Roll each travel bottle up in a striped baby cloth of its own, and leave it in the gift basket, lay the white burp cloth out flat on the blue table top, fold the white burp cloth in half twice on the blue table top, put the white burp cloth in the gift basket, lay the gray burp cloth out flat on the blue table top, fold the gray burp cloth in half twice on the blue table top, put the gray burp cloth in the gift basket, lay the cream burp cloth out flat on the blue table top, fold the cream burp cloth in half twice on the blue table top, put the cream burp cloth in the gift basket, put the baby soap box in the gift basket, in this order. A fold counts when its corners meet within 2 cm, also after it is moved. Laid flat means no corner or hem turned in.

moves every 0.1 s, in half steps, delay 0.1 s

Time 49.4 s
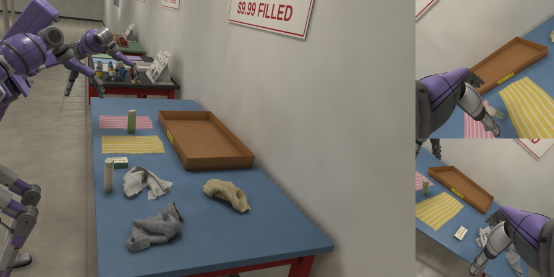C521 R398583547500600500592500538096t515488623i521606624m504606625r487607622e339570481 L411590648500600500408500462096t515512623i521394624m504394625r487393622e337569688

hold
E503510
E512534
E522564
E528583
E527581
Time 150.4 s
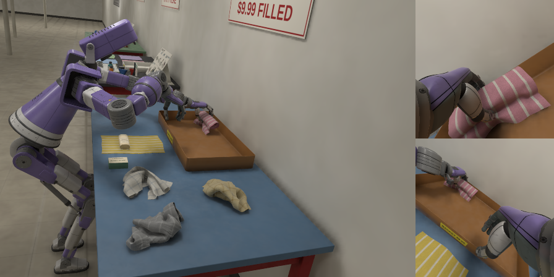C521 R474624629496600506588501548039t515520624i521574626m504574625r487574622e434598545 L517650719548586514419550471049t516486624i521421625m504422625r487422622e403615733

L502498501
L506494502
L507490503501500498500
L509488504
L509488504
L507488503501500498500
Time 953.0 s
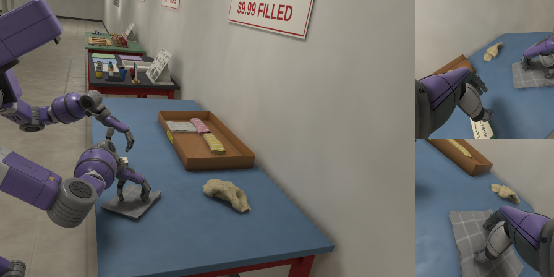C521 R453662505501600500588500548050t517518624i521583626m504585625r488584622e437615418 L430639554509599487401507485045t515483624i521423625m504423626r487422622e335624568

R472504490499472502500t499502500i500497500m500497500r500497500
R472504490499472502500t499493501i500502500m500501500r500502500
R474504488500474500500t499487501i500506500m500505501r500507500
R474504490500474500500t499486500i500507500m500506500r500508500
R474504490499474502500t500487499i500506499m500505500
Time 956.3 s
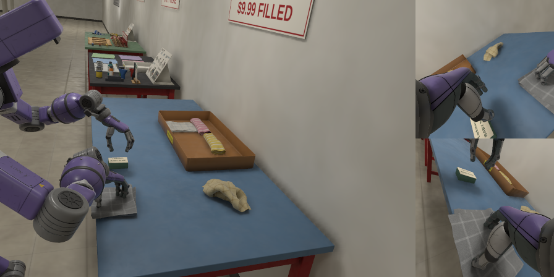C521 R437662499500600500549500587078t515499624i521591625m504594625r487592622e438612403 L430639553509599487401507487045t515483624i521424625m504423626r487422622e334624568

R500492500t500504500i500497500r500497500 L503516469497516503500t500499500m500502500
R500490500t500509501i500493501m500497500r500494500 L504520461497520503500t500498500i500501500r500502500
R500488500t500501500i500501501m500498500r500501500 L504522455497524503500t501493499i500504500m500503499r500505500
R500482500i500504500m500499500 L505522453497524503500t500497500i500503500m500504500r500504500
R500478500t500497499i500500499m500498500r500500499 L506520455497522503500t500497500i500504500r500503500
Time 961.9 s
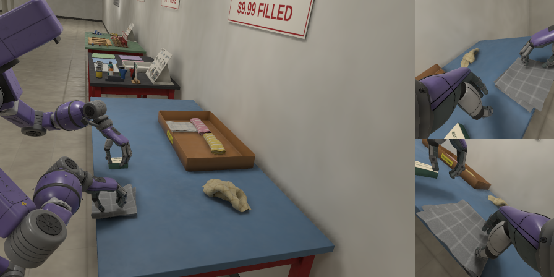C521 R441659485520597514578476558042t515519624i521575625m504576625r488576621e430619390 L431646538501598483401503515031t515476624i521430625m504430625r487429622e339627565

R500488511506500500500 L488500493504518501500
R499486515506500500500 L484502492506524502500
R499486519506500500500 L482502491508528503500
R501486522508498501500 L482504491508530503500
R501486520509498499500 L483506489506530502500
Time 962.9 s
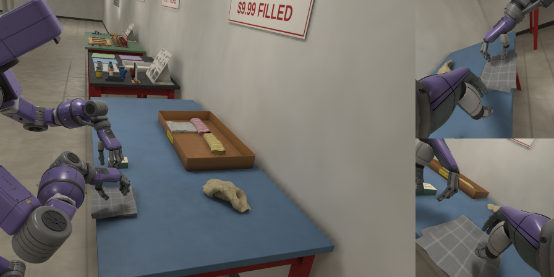C521 R442652495519594528578468554042t515519624i521575625m504576625r488576621e431620394 L422649534493600496420497559031t515476624i521430625m504430625r487429622e340623568

R503498527509500499500 L491508490504530500500
R502498529511500500500 L493510491504530500500
R505500527511498500500 L496512492504528500500
R504502529511498500500 L497514490504530500500
R504504529511498500500 L499514487503530499500
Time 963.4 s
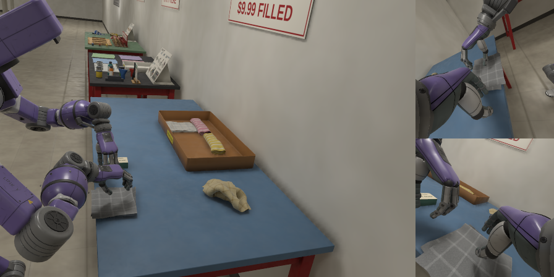C521 R443652504519591537577462552042t515519624i521575625m504576625r488576621e430623398 L420652531493600503441494581031t515476624i521430625m504430625r487429622e344623568

R505504532511498498500 L499516487503530499500
R507506532513498499500e498508516 L499518485503530499500
R507508532513498500500 L500522483503530499500
R507508532511498500500 L502522482503528497500
R505508532511498500500 L504520484503526497500
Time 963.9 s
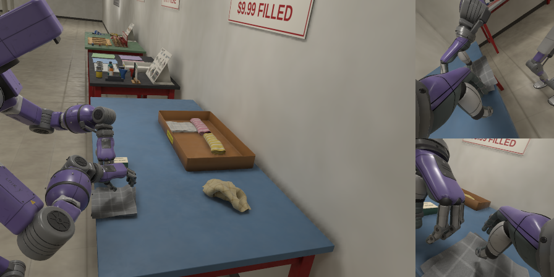C521 R445653512519587546576457549042t515519624i521575625m504576625r488576621e429626403 L420656528496600506463493592031t515476624i521430625m504430625r487429622e349625566

R506508525510498497500 L503518486503522499500
R505506521507498498500 L503514491503518499500
R503506514504498500500 L503510492500512500500
R502504507 L501506496500506500500
R499502502502500501500
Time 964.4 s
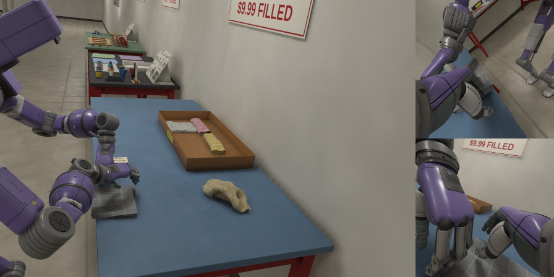C521 R446655518519583552574453548042t515519624i521575625m504576625r488576621e428628405 L421660525498600508478492597031t515476624i521430625m504430625r487429622e352626564

R500500500 L500500500
hold
hold
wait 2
L500508500
L501514498
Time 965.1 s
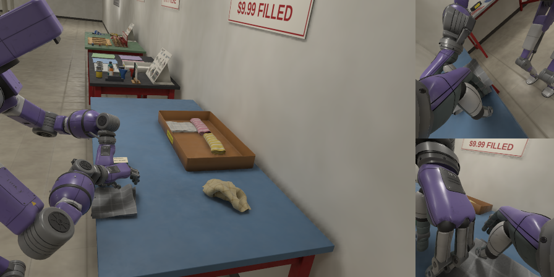C521 R446655518519583552575453547042t515519624i521575625m504576625r488576621e428628405 L421661525498600509478491597031t515476624i521430625m504430625r487429622e352626564

L501516498
L500510500
L500502500
Li500499500
L500502500
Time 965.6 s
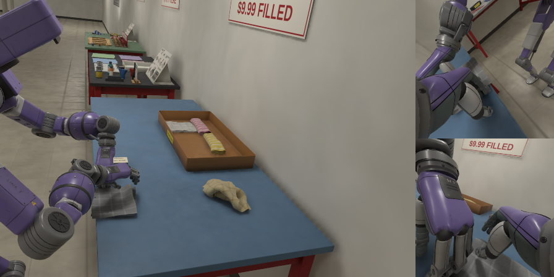C521 R446655518519583552575453547042t515519624i521575625m504576625r488576621e428628405 L421662525498600508478492597031t515477624i521431625m504430625r487429622e352627563

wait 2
Li500499501
hold
Lm500499500
hold
Li500498500
L500504500
R500506500
R500514500 L500502500
R500518500
R499514502 Lm500500501
R499510502 Li500497501
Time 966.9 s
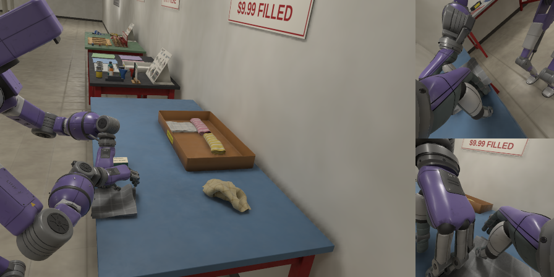C521 R446658518519583552575453547042t515519624i521575625m504576625r488576621e426630405 L421663525498600508478492597031t515477624i521431625m504430625r487429622e352627563

R500508500
hold
hold
R502500501
R504500501 Lm500500499
R505500504
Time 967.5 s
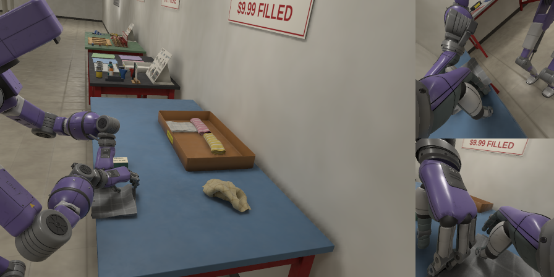C521 R446659518519583552575453547042t515519624i521575625m504576625r488576621e426630405 L421662525498600508478492597031t515477624i521430626m504430625r487429622e352627563

R507500505
R507500505
R509500505
R508500507
R509500505
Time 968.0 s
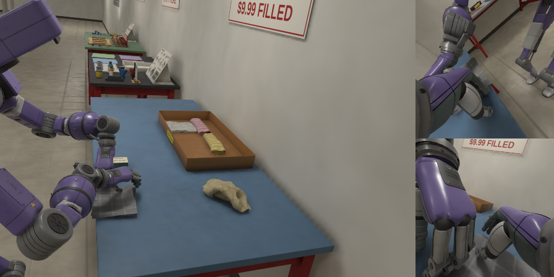C521 R448659519519583552575453547042t515519624i521575625m504576625r488576621e427630407 L421662525498600508478492597031t515477624i521430626m504430625r487429622e352627563

R507500505e507494505 Li501497500
R505500504
R503500503
hold
R502500501 Li500498500
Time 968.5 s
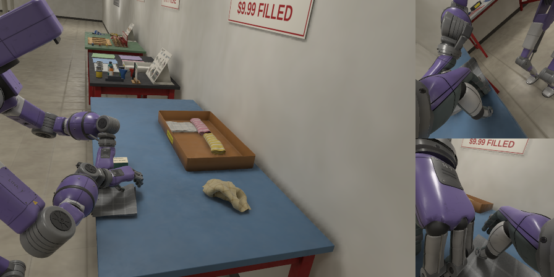C521 R449659520519583552575453547042t515519624i521575625m504576625r488576621e428629407 L421663525498600508478491597032t515477624i521429625m504430625r487429622e352627563

hold
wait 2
R500492500 L500494500
R499484497 L499484502i499498501
R500472489 L497472509i499500500
R498464478 L493464519i500502500
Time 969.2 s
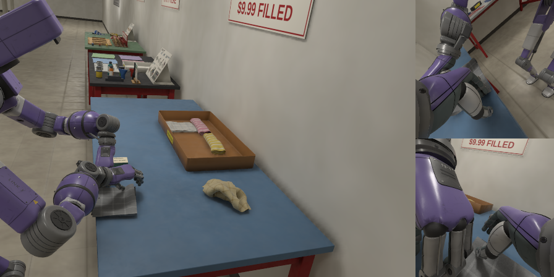C521 R449656519519583552575453547042t515519624i521575625m504576625r488576621e428628407 L421660525498600508478491597033t515477624i521428626m504430625r487429622e352626564

R499466461 L486460531
R498472452e507478453 L484464537
R500482455e504480455 L487476529
R500492464e500488464 L494486517
R501500479500500500500e497496480
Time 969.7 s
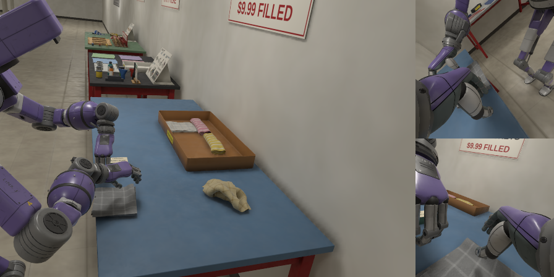C521 R449649509519583552575453547042t515519624i521575625m504576625r488576621e429623396 L418652533498600508478491597032t515477624i521430625m504430625r487429622e349622568

Re498498493 L501498503
R500500500
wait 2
R499500497498500499500 L500500500500496500500
R496500492t500499500 L503500499498490499500t500501500m500499500r500499500
R494500487496502500500 L503500499498484499500
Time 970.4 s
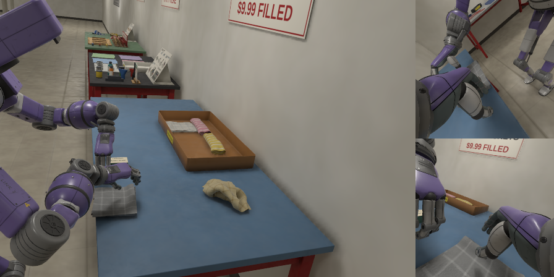C521 R448649507519583552574453548042t515519624i521575625m504576625r488576621e429623395 L418652533498600508475492597032t515477624i521430625m504430625r487429622e348621568

R494500483493502502500i500501500m500501500r500501500 L505500498496480499500i500499500m500498500
R491500479491502501500t500499500 L505500498496474499500t500501500r500499500
R489502477491502501500t500499500i500502500m500501500r500502500 L506500496497470497500t500502500i500498500r500498500
R487502476491502501500t500499500r500501500 L506500496495468496500
R488504474491502501500t500498500m500501500r500501500 L505500493493470495500t500502500i500498500m500498500r500498500
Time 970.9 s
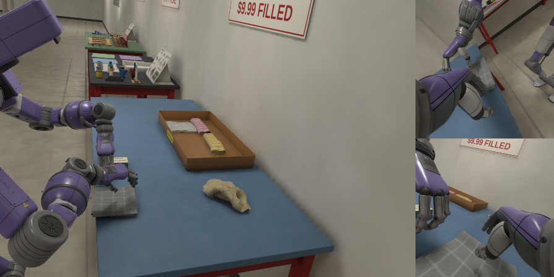C521 R446650502519587546576457549044t515517624i521577625m504577625r488577621e429622392 L420652532498600505455495589035t515478624i521428625m504428625r487427622e344622569

R487504476492502499500 L505500493492470497500
R487504476492502499500i500501500m500502500r500501500 L505500493492468497500t500502500i500498500m500498500r500498500
R487504476492502499500m500501500r500501500 L505498493493468495500
R486504476492502497500t500499500i500502500m500501500r500502500e500492487 L505500493491468495500t500502500i500498500m500498500r500498500
R486504476492502497500m500501500e500494487 L505500491491470495500
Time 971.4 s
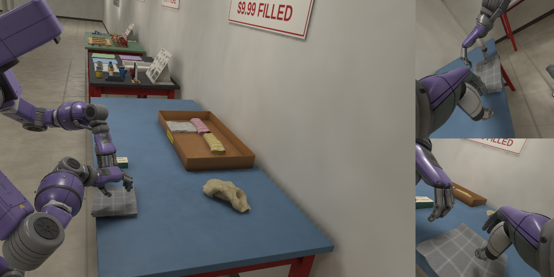C521 R443651495521590539576460551047t515516624i521578625m504578625r488578621e429621389 L421651530501600498432502573040t515481624i521426625m504425625r487424622e337624568

R487504476494502498500t500498500i500502500m500502500r500502500 L503500491491470495500t500502500i500498500m500498500r500498500
R485506477495502496500i500501500m500501500 L504500489491470495500
R483506477496500494500t500498500i500501500m500501500 L504500489489470494500t500503500i500498500m500498500r500498500
R483506477498500495500r500501500 L502502488490472492500
R484508475498502495500i500501500m500501500 L500502487490472492500i500498500m500498500r500498500
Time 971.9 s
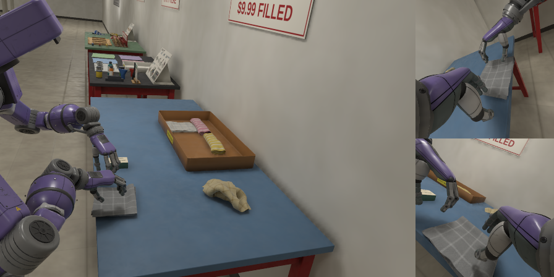C521 R439652489525590535575459552051t515514624i521580625m504580625r488580621e426621385 L422651527508599490415512551046t515484624i521423625m504422625r487422622e330627565

R481508476498502495500 L499504485491470490500
R479508477500500496500t500499500i500501500m500501500r500501500 L496508482492470488500t501502500i500498500m500498500
R480506478500500494500 L491510478495472485500r500499500
R480506480500500494500t500499500i500501500m500501500e487502483 L487512476497472484500t500502500i500498500r500499500
R482508480500500494500e488502485 L487512478497474484500r500499500
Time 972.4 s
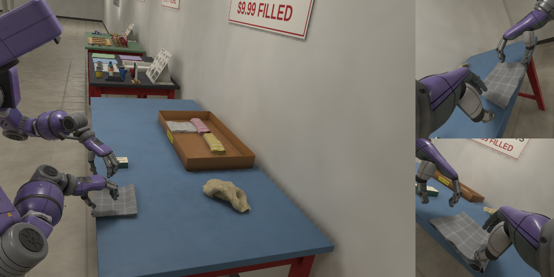C521 R434654482530589534573456551054t515513624i521581625m504581625r487582621e422623380 L421653522523597488406525524051t515486624i521420625m504420625r487420622e320635556

R482510480502500494500t500499500i500501500m500501500r500501500e485504484 L487514478498474482500t500501500m500499500r500498500
R481510482503500492500e483506483 L485516477499474480500t500501500
R483508483503500492500i500501500m500501500 L486518476499476478500t500502500i500499500m500498500r500498500
R484510486501500492500 L487518478499478478500
R488510487502500490500 L488518481499478478500
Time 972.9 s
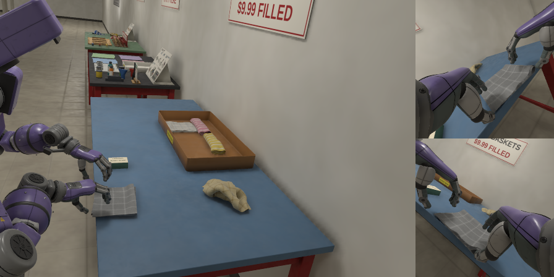C521 R430656478535587536571451551055t515512624i521582625m504582625r487582621e418624376 L419657517540591492409541504054t515488624i521419625m504418625r487418622e306644535

R492506493 L493512489501486485500
L497506497
hold
hold
hold
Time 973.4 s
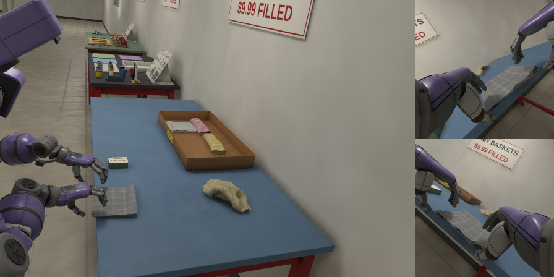C521 R429657477538585536569448550056t515512624i521582625m504582625r487582621e417625375 L418659515548587496412548497055t515488624i521419625m504418625r487417622e301645527

R500504500503500497500 L501502498501500496500
R500508500505500493500 L501506498501498492500
R500512500506502489500 L499512497501498485500
R500514500508502484500 L498516499502498482500
R500518500511502481500 L501518498503496475500
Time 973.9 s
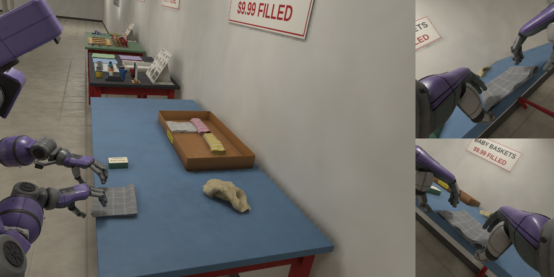C521 R429658477543581539566442548056t515512624i521582625m504582625r487583621e414627374 L418660515555584497416555497055t515489624i521419625m504418625r487417622e297644523

R500522500514502480500 L503520499504496472500
R500522500515502478500 L501522498504496472500
R499522502513502477500i500499500m500499500e486520510 L501522498504496472500t500499500m500501500r500501500
R499522502513502477500e489520513 L501522496502494471500
R500522500513502477500e488520515 L501522496504494472500
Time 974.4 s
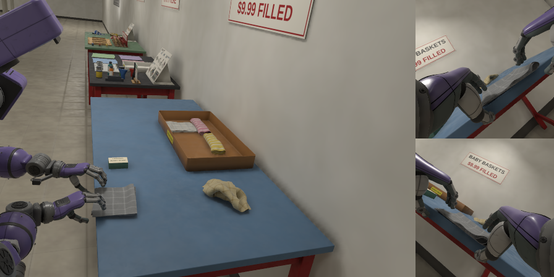C521 R429663478559566547554425539055t515512624i521582625m504582625r487583621e409632376 L419665514574568502433574496055t515488624i521419625m504418625r487418622e294644511

R500522500512502479500 L501520498503496474500
R499516502511502483500t500501500r500499500 L501516498502498477500
R499512502507502488500 L503512499502498484500
R498510499505500491500 L503508499502498490500
L500504500
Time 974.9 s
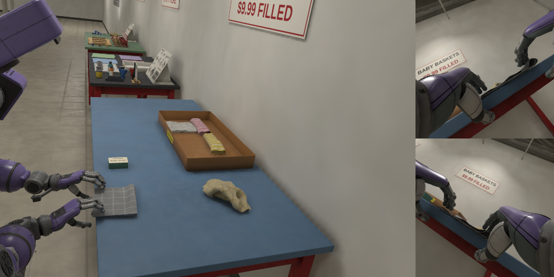C521 R430667478569551551541414530054t515512624i521582625m504582625r487582621e407636379 L420668514586551506449586496054t515488624i521419625m504419625r487418622e296645506

L500502500501500498500
hold
L500500500
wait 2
R502500501
R503500499
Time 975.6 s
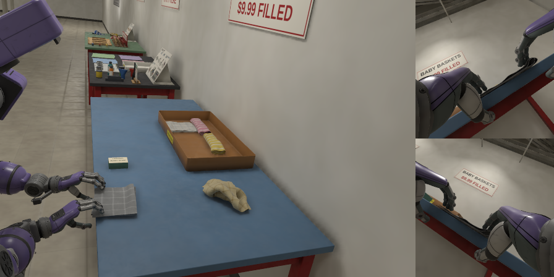C521 R430668478569550552540413530054t515512624i521582625m504582625r487582621e407636379 L420669514586550507450587496054t515488624i521419625m504419625r487418622e296645506

hold
hold
hold
R499504502 L500504500
R499512502 L500512500
R499512502 L500514500
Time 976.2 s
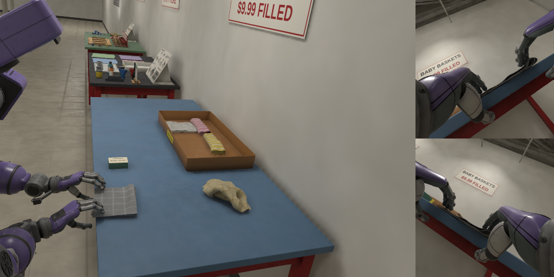C521 R430668478569550552540413530054t515512624i521582625m504582625r487582621e407636379 L420669514586550507450587496054t515488624i521419625m504419625r487418622e296646505

L500510500
R497502501
L500504500
R500502500
hold
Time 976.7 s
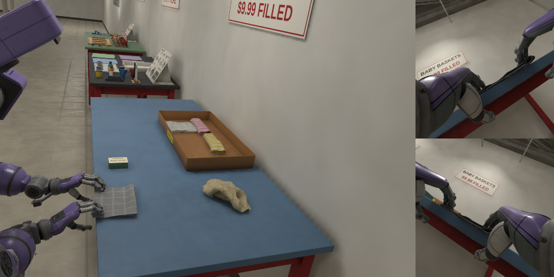C521 R429670478569550552540413530054t515512624i521582625m504582625r487582621e406637379 L420671514587550507450587496055t515488624i521418625m504418625r487418622e297646505

Lm500501501
Li499502500
Lm501502500
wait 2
R500502500t500502500i500499500m500499500r500496500 L500498500t500498500i500501500m500501500r500503500
R498504499501502498500t501507500i500496500m500498500r500494500 L497496497t500494500i500503500m500502500r500505500
Rt500503500m500496500r500497500 L493496495498500499500t500498500i500502500r500502500
